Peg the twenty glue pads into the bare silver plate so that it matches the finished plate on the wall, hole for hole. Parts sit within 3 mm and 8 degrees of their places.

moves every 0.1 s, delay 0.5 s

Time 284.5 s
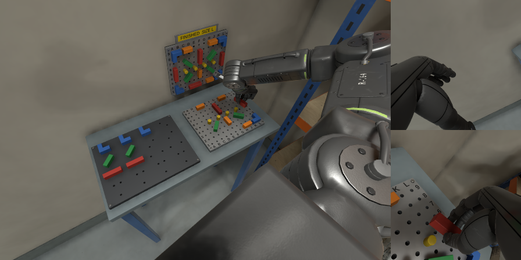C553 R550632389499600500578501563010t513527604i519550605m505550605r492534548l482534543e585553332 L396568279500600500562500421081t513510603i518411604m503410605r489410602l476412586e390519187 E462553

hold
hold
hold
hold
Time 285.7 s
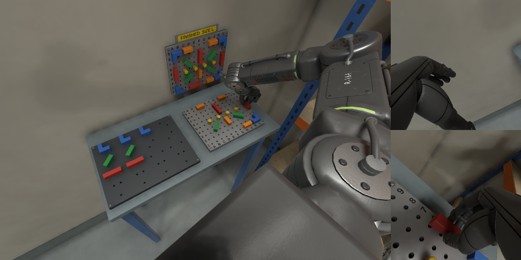C553 R556639393500600500586500550010t513527604i519550605m505550605r492534548l482534543e581555335 L396568279500600500562500421081t513510603i518411604m503410605r489410602l476412586e390519187 E462553

R499504498
R500505498
R500507499
R501507499
R500506499
R500504499
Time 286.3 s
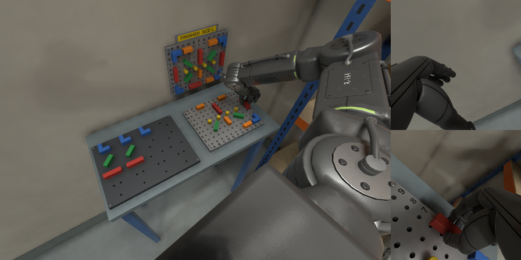C553 R556639393500600500586500550010t513527604i519550605m505550605r492534548l482534543e581555335 L396568279500600500562500421081t513510603i518411604m503410605r489410602l476412586e390519187 E462553

hold
hold
Rt500515495i499492497m499492497r500501500l500501500
R500499499t500507498i500496499m500496499
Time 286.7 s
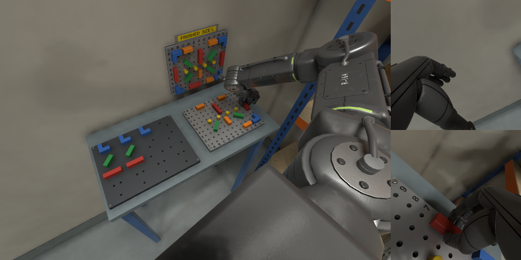C553 R555642393500600501586499550010t513527604i519550605m505550605r492534548l482534543e580556336 L396568279500600500562500421081t513510603i518411604m503410605r489410602l476412586e390519187 E462553

Rt500499500i500501500m501500500r500499500l500499500
Rm500501500r500499500l500499500
R500498499t500498500i499502500m500502500
R500495499t500498500i500502500m500502500
R500491499t500497500i500503500m500503500
R500486498t500493500i500508500m500508500r500500502l501500501
R500483498500499500500r500501504l501499504
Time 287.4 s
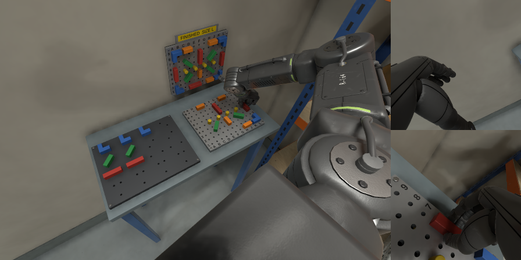C553 R555643393500600501586499550011t512527604i520550605m505550605r492535548l482535543e579556336 L396568279500600500562500421081t513510603i518411604m503410605r489410602l476412586e390519187 E462553

R498483497500496500500i500506500r500500504
R495485495500492500500
R487487490500487500500r500500502e509493495
R479488485500483500500l500500502
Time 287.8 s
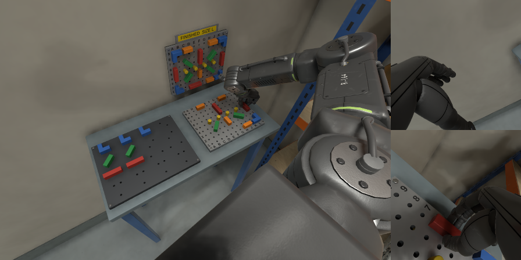C553 R555641393500600501586499550017t512523604i520554605m505553606r492534548l482533543e580556335 L396568279500600500562500421081t513510603i518411604m503410605r489410602l476412586e390519187 E462553

R467490478500481500500r500500502
R458492471500480500500
R450495466500479500500r500500502l500500501
R446497463500479501500
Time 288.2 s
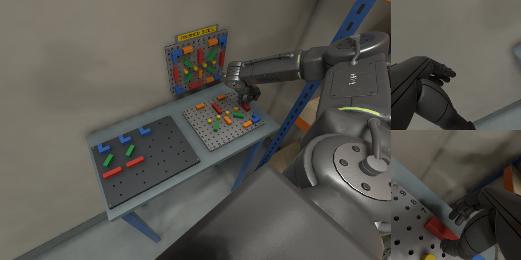C553 R554636392500600501584499555030t512518604i519561605m505560606r492534552l482532547e583554334 L396568279500600500562500421081t513510603i518411604m503410605r489410602l476412586e390519187 E462553

R444498462499479501500l500500501e481498512
R444499462499479501500e477496514
R444499462499479500500e469495517
R444500462499478500500e464494518
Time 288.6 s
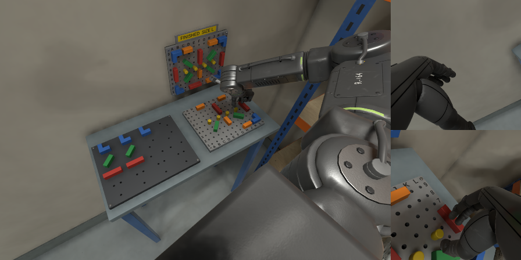C553 R544633385500600501570499571030t512518604i520561605m505560606r492534554l482532549e584553333 L396568279500600500562500421081t513510603i518411604m503410605r489410602l476412586e390519187 E462553

R444499462500478500500e460493518
R444499462500478500500e456492516
R445499462499479500500e452495515
R444499462499479500500e452495514
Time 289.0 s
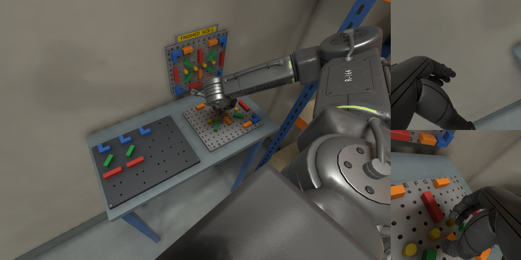C553 R526633374499600501552499586030t512518604i520561605m505560606r492534555l482532550e580553336 L396568279500600500562500421081t513510603i518411604m503410605r489410602l476412586e390519187 E462553

R445499462499479500500e450496511
R444500462500479501500e447499508
R445500462500479501500e447501505
R444500462500479501500e443495502
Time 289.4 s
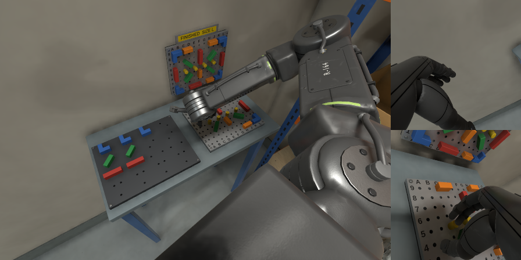C553 R507633362500600501529499596030t512518604i520561605m505560606r492534555l482532550e568551342 L396568279500600500562500421081t513510603i518411604m503410605r489410602l476412586e390519187 E462553

R445499462499479500500e440491498
R445499463499479500500e442493495
R446500464500479500500e446498492
R449502465500478500500e453501491
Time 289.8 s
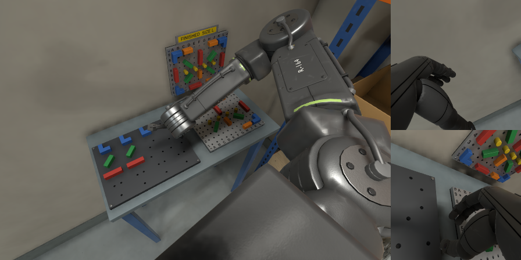C553 R492633351500600501509499600030t512518604i520561605m505560606r492534555l482532550e551550346 L396569279500600500562500421081t513510603i518411604m503410605r489410602l476412586e390519187 E462553

R455504469500478501500e460504490
R463505474499479501500
R474507481499482501500
R482508487500486500500
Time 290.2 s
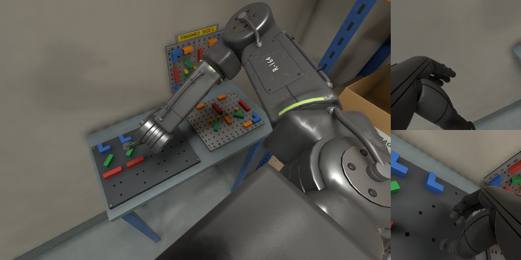C553 R471633338500600500483500599030t512518604i520561605m505560606r492534555l482532550e533548346 L396568279500600500562500421081t513510603i518411604m503410605r489410602l476412586e391519187 E462553

R490508492500491500500
R495507496500495500500
R498505498
R500502499500499501500
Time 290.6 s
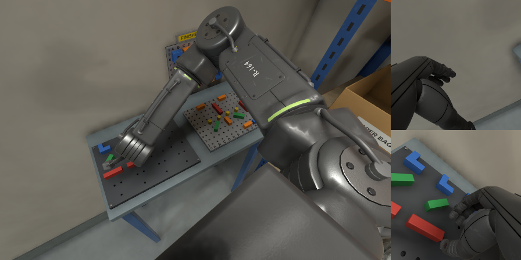C553 R457634329500600500460500592030t512518604i520561605m505560606r492534555l482532550e519548343 L396568279500600500562500421081t513510603i518411604m503410605r489410602l476412586e391519187 E462553

hold
hold
hold
hold
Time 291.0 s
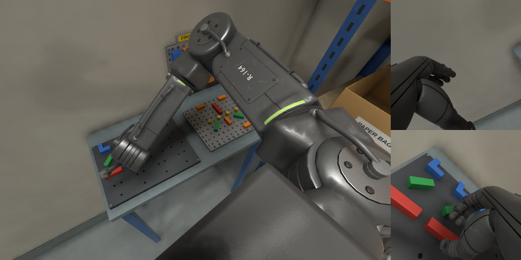C553 R452637326501600500451500587030t512518604i520561605m505560606r492534555l482532550e515550342 L396568279500600500562500421081t513510603i518411604m503410605r489410602l476412586e391519187 E462553

hold
R502500500
hold
R503500500
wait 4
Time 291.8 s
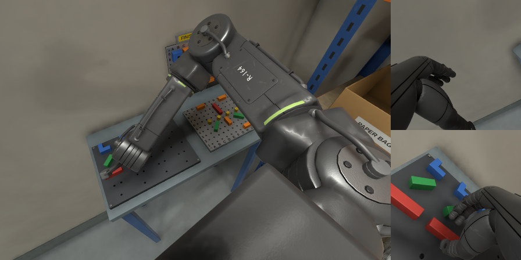C553 R452638326500600500450500587030t512518604i520561605m505560606r492534555l482532550e515551342 L396568279500600500562500421081t513510603i518411604m503410605r489410602l476412586e391519187 E462553

R501506500t500504501i500495500m500494500
R501511501
R501514501i500495500m500494500
R501512501t500505500i500495500m500494500
R501508500t500505500i500495500m500494500
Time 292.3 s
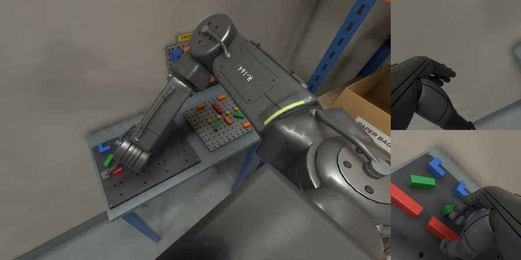C553 R453638326500600500450500587030t512518604i520561605m505560606r492534555l482532550e516551342 L396568279500600500562500421081t513510603i518411604m503410605r489410602l476412586e391519187 E462553

Rt500505500i500495500m500494500
R501501499t500506500i500495500m500499499
Rt500506500i500495500
Rt501504499i500498500m500496499
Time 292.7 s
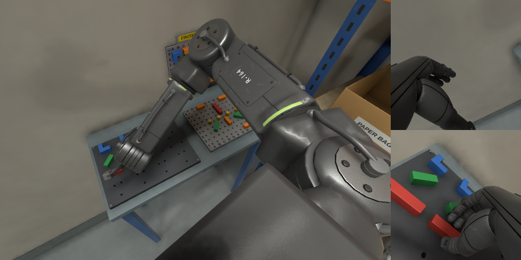C553 R453641326500600500450500587021t512521605i520556605m505554606r492534555l482532550e515553342 L396568279500600500562500421081t513510603i518411604m503410605r489410602l476412586e391519187 E462553

Rt501510497i499495498m499492498r500500499l500501499
Rt502516494i498491496m499488496r500500497l501500498
Rt502518493i498490496m499488495
R501498499l501500498e497496499
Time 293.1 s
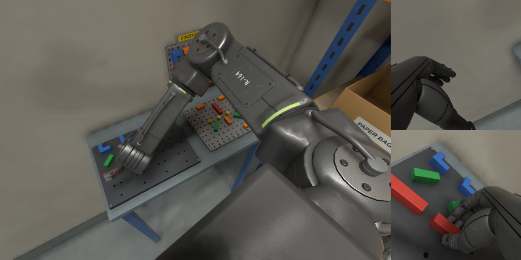C553 R452642326500600500450500587013t512526605i520551606m506551606r492534555l482532550e515554342 L396568279500600500562500421081t513510603i518411604m503410605r489410602l476412586e391519187 E462553

R501496499r500500498l501500498
R501491499r500500498
R502487500500499500500r499500498l500500498
R504482501500496500500
R507479503500492499500r500500498l500500498
R514478509500486500500
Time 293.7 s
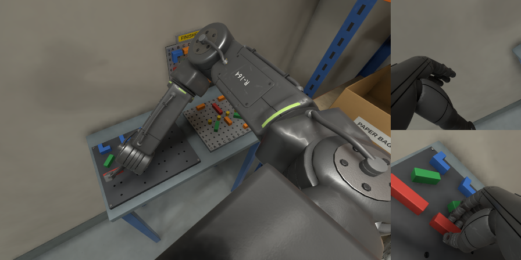C553 R453642326500600500450500587010t512528605i519550605m505550606r492534553l483533548e515554341 L396568279500600500562500421081t513510603i518411604m503410605r489410602l476412586e391519187 E462553

R521478514500481500500e545486511
R528481519500477500500r500501498l500501499e562496512
R532485521500475500500e573504510
R534491522500474500500e574508505
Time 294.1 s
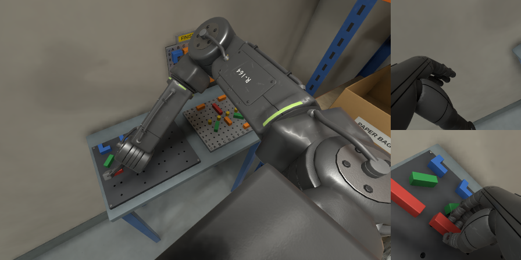C553 R453639326500600500449500586010t513527605i519550605m505549606r492534551l483533546e516552342 L396568279500600500562500421081t513510603i518411604m503410605r489410602l476412586e391519187 E462553

R534495523500475501500e570511499
R534497523500475501500e567510495
R533498523500475500500e560507492
R534499523500474500500e552503489 Le500498502
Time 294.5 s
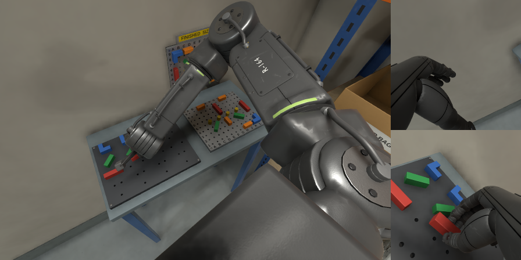C553 R458632330500600500434500575010t513527604i519550605m505549606r492534549l482533544e528547345 L396568279500600500562500421081t513510603i518411604m503410605r489410602l476412586e391519187 E462553

R534500522500474500500e544499488 Le501499501
R533500523500474500500t501518493r499501499l500501499e536495488
R533499522500474500500e529494489 Le499503501
R532499523501474500500e527497489
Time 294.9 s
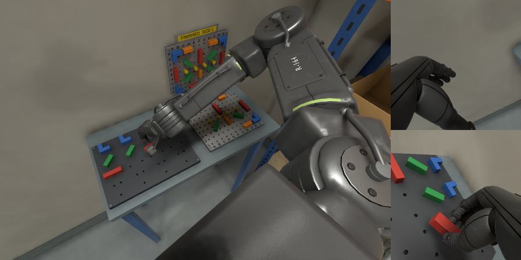C553 R468630337500600500416500554010t513527604i519550605m505549606r492535548l482534544e551549346 L396568279500600500562500421081t513510603i518411604m503410605r489410602l476412586e390519187 E461553

R532498523501475501500e525506490
R532499523501474501500e523513488
R533499522500474501500e519515490
R533501521500473501500t500517494r500501500
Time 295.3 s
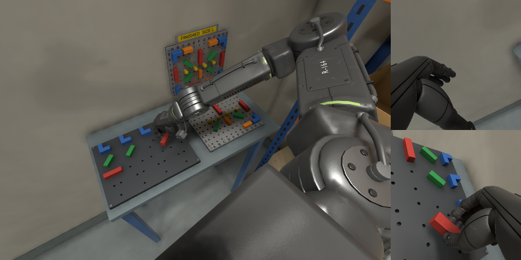C553 R479630345501600499404501527010t513527604i519550605m505549606r492535548l482534544e567550342 L396568279500600500562500421081t513510603i518411604m503410605r489410602l476412586e390519187 E462553

R532503521500474501500
R531508520500473501500
R529512520500474500500
R525515516500478500500
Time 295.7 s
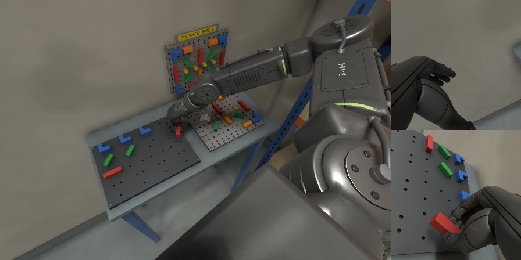C553 R490630352501600500400501500010t513527604i519550605m505549606r491535547l482535543e576550338 L396568279500600500562500421081t513510603i518411604m503410605r489410602l476412586e390519187 E462553

R519516512500484500500
R512516507500490500500
R507514504
R503509501
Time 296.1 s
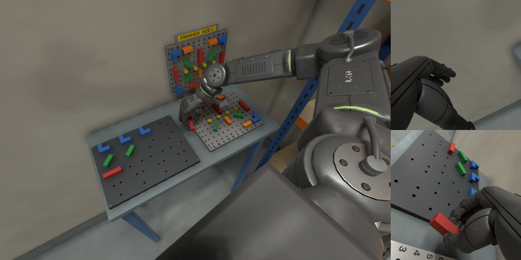C553 R499631359500600500403500475010t512527604i519550605m505549606r491536547l482535543e579554336 L396568279500600500562500421081t513510603i518411604m503410605r489410602l476412586e390519187 E461553

hold
R501501499501499500500
hold
hold
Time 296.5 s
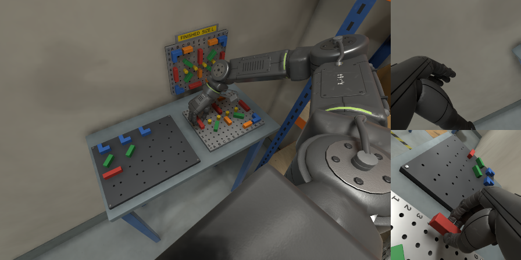C553 R507636364500600500412499452010t512527604i519550605m505549606r491536547l482535543e577557337 L396568279500600500562500421081t513510603i518411604m503410605r489410602l476412586e390519187 E462553

hold
R500500499
R499501498500499502500
R499503498500499503500
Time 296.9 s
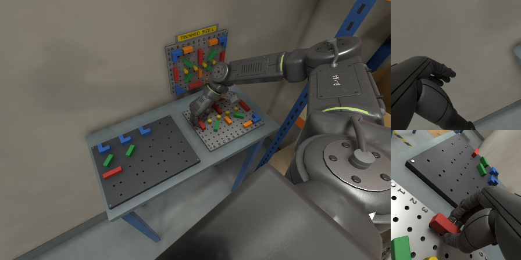C553 R508639365500600500413500450010t512527604i519550605m505549606r491536547l482535543e576558338 L396568279500600500562500421081t513510603i518411604m503410605r489410602l476412586e390519187 E462553

R500504498
R500506499
R500507499
R500507499
R500505499
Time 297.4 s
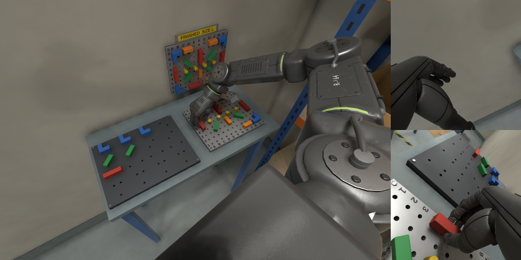C553 R508639365499600500414500449010t512527604i519550605m505549606r491536547l482535543e576559338 L396568279500600500562500421081t513510603i518411604m503410605r489410602l476412586e390519187 E462553

hold
hold
Rt501517494i499492497m500490495
Rt500508498i500496499m500495498
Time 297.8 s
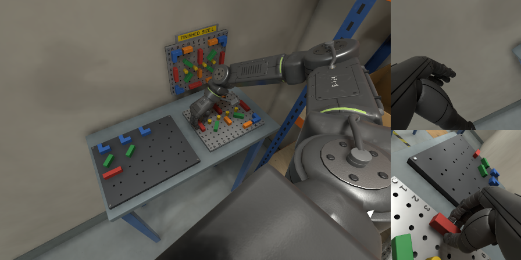C553 R508641365497600500414498449010t512527604i519550605m505549606r491536547l482535543e575560338 L396568279500600500562500421081t513510603i518411604m503410605r489410602l476412586e390519187 E462553

R500499499t500499500i500501500m499500500
Rm499501500
R501499499t500499500i500502500m500502500
R501496499t500499500i500502500m500502500
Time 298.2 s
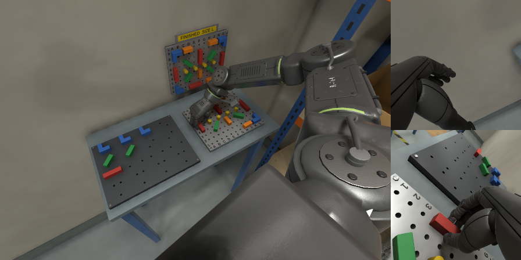C553 R507642365497600500414498449010t512527604i519550605m505549606r491536547l482535543e575560338 L396568279500600500562500421081t513510603i518411604m503410605r489410602l476412586e390519187 E462553

R501491499t500497500i500504500m500503500
R500486499t500491500i500509500m500510500r500500502l500499502
R500482499t501493500m500509499r500500503l500499505
R498483497500503500500t501496500r500499503l500499503
R494485495500508500500m500502499r500498505e504491499
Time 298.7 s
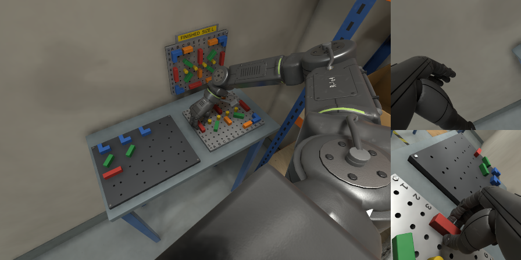C553 R507642365497600500414498449014t512525605i519551605m505551606r491536547l482535543e575560338 L396568279500600500562500421081t513510603i518411604m503410605r489410602l476412586e390519187 E462553

R487487490500515500500r500499503l501499503
R479489485500521499500r500500503
R468491477500527499500r500500502
R458493470500530499500
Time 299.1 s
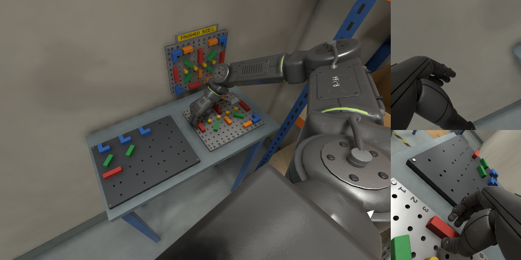C553 R508639365497600500414498449027t512519605i519559605m505559606r491536549l482534545e576559337 L396568279500600500562500421081t513510603i518411604m503410605r489410602l476412586e390519187 E462553

R452495465500531500500l500500501
R449496463500529501500r500500501
R446497460499529501500e472506512
R443498458499529501500r500499501e466519513
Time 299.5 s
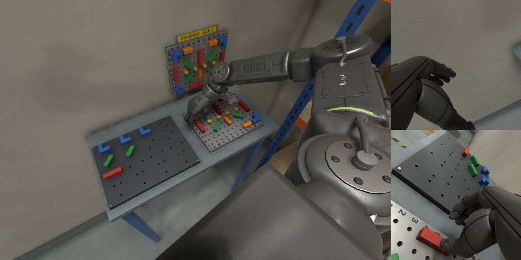C553 R504635363498600501408498461030t513518605i519561605m505561605r491535553l482533548e578557336 L396568279500600500562500421081t513510603i518411604m503410605r489410602l476412586e390520187 E462553

R440498458500532501500e459529513
R437497458501534502500e445531513
R434497458501535503500
R433498457501535503500
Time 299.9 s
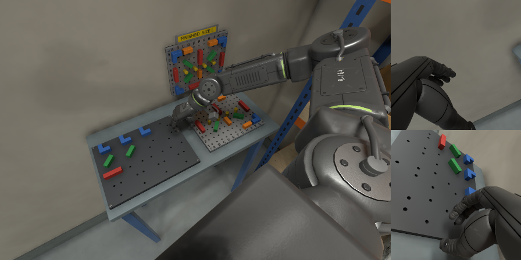C553 R492634355500600502401501489030t513518605i519561605m505561605r492534554l482532549e575554338 L396568279500600500562500421081t513510603i518411604m503410605r489410602l476412586e390519188 E461553

R436499457500535502500e413530499
R441500459500535501500e411524492
R449502463500534500500e412513486
R458504469500532500500e420501483
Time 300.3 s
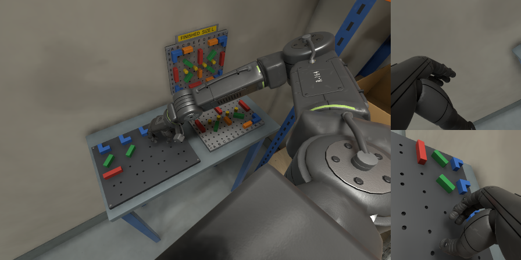C553 R472633340502600500403502525030t513518605i519561605m505561605r492534555l482532550e562560343 L396568279500600500562500421081t513510603i518411604m503410605r489410602l476412586e390519187 E462553

R467507475500528500500e430491482
R477507483501522501500e443484483
R485507489501515501500e460484487
R492507494e474486491
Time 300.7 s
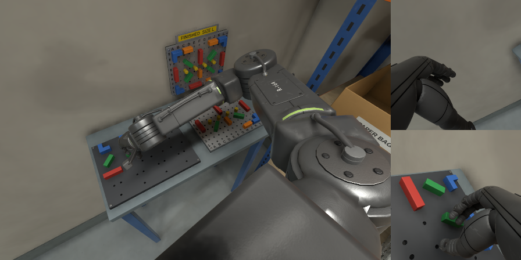C553 R451633327500600500420500560030t513518605i519561605m505561605r492534555l482532550e537570344 L396568279500600500562500421081t513510603i518411604m503410605r489410602l476412586e390519187 E462553

R497506497500504500500e485493494
Re493496497
hold
hold
